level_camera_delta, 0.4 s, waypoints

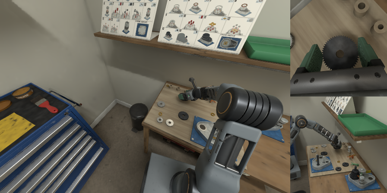R 303 531 531, -38 70 60, 84 0 54, 75. Base. Camera 1408, 0 72 69, 100 0 0

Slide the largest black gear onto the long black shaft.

R550442375500501500490 B500500500
